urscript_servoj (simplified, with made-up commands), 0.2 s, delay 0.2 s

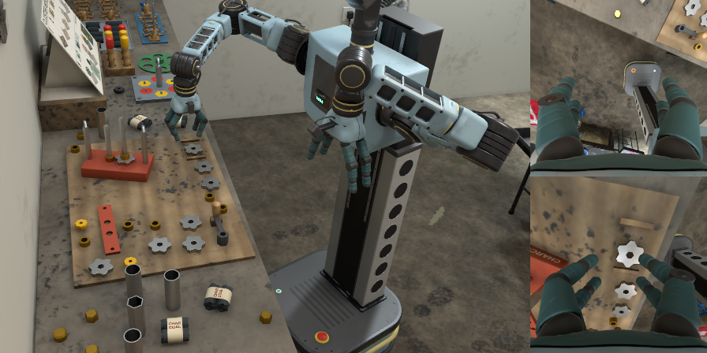R joints 110 90 -119 124 -96 82 45, 365 -361 90, 0 -1 -100, -99 16 0, 53, tips 19 -35 131, 19 34 131, -19 34 131, -19 -34 131. L joints 138 66 -104 109 -61 112 -44, 376 294 364, 0 0 -100, 0 -100 0, 112, tips 19 66 131, 19 -66 131, -19 -66 131, -19 66 131. Torso joints 641. Base. Camera 1104 984 1051, -50 -64 -59, -81 58 6
right: servoj([1.9125, 1.5622, -2.0789, 2.1717, -1.6723, 1.4323, 0.7801])
right: rq_move(135)
right: set_thumb([0.019, -0.035, 0.131])
right: set_index([0.019, 0.034, 0.131])
right: set_middle([-0.019, 0.034, 0.131])
right: set_ring([-0.019, -0.034, 0.131])
left: servoj([2.4122, 1.1555, -1.8095, 1.9001, -1.0650, 1.9622, -0.7649])
left: rq_move(0)
left: set_thumb([0.019, 0.066, 0.131])
left: set_index([0.019, -0.066, 0.131])
left: set_middle([-0.019, -0.066, 0.131])
left: set_ring([-0.019, 0.066, 0.131])
set_torso([0.641])
set_base([0.000, 0.000, 0.0000])

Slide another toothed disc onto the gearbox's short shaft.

right: servoj([1.8661, 1.6288, -2.1021, 2.2333, -1.7324, 1.3960, 0.9059])
right: rq_move(134)
right: set_thumb([0.019, -0.034, 0.131])
right: set_ring([-0.019, -0.035, 0.131])
left: servoj([2.4116, 1.1550, -1.8098, 1.8995, -1.0661, 1.9615, -0.7656])
